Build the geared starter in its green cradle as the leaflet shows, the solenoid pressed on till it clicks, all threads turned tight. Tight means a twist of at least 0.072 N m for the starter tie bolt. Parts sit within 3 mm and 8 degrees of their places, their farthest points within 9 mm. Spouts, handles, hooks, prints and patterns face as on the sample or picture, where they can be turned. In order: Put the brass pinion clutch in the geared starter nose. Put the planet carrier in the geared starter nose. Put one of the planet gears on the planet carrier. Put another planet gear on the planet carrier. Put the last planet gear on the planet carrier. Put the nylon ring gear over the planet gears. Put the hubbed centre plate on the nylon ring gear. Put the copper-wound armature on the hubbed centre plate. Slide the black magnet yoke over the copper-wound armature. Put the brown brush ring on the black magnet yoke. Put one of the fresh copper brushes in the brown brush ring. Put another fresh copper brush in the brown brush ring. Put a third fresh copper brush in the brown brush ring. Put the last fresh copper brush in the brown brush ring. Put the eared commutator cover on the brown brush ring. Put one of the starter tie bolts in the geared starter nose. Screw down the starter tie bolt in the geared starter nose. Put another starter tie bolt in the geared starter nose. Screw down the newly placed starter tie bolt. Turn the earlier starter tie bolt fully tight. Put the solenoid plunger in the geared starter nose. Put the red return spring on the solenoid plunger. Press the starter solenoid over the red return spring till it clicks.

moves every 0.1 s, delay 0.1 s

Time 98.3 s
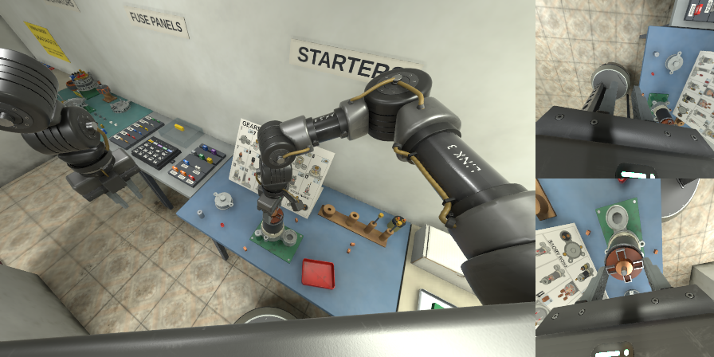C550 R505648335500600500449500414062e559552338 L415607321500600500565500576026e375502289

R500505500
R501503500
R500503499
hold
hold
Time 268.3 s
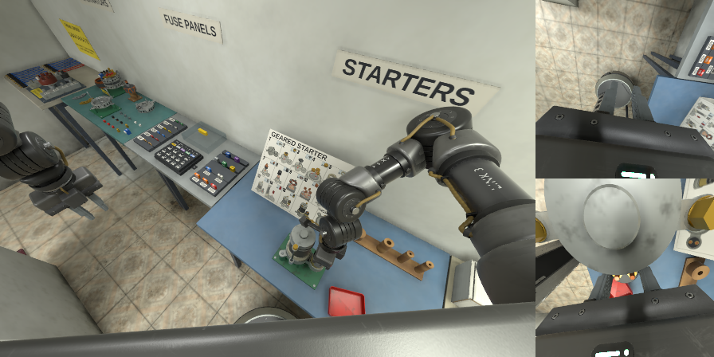C550 R542663304499600501546500589043e588567334 L385621320500600500565500576026e359515277

R500497500
hold
hold
R500499500500500500500
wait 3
R500500500500500500510
R500500500500500500506
hold
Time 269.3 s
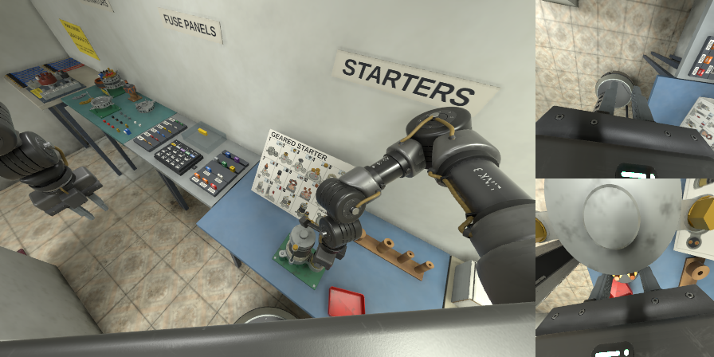C550 R542663304499600500546500589043e588567334 L385621320500600500565500576026e358515277

hold
R500497500
R500491499499500500500
R500482500
R501473500
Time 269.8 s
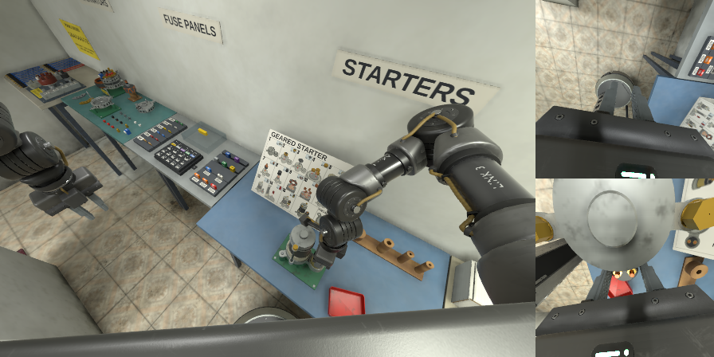C550 R542660304499600500546501589049e588564334 L385621320500600500565500576026e358515277

R507467502
R520465506
R533467511500501500531
R543469515
R548472516500500500500e559467470
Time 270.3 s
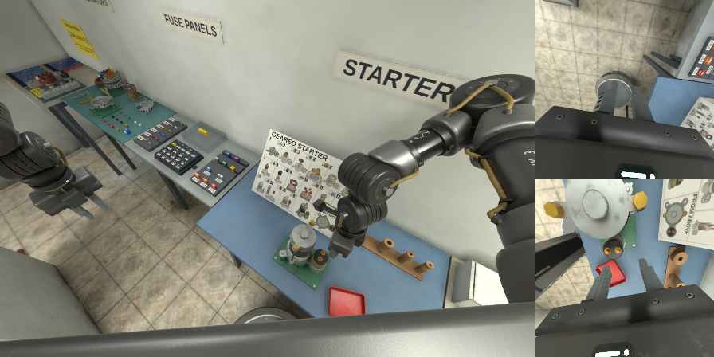C550 R554643308499600500547500588060e604548330 L385621320500600500565500576026e359515277

R547476515e555472466
R539482512500500499500e545482469
R527490509e531493477
R515496506
R507499503
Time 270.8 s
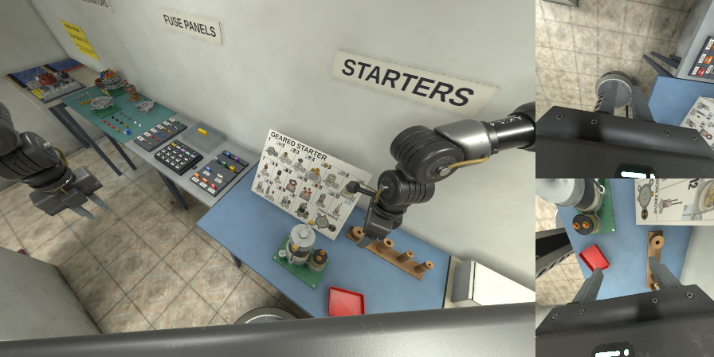C550 R570635314500600500547500589080e624540317 L385621320500600500565500576026e358515277

hold
hold
hold
hold
hold
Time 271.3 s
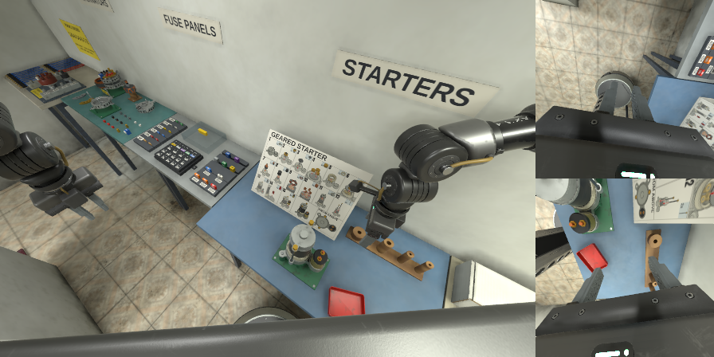C550 R571635314500600500547500588080e625540316 L385621320500600500565500576026e358515277

hold
hold
hold
hold
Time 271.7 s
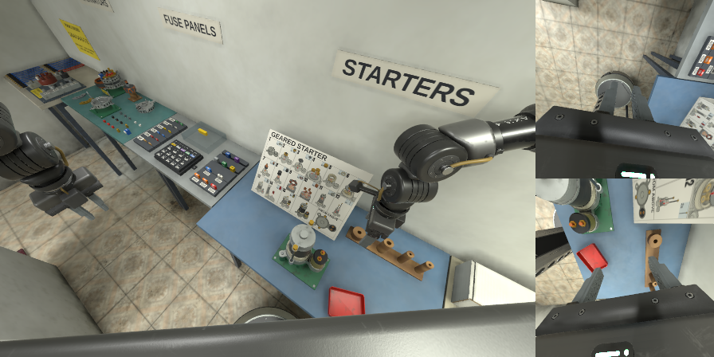C550 R571635314500600500547500588080e625540316 L385621320500600500565500576026e358515277

hold
hold
hold
hold
hold
hold
R500500500
done
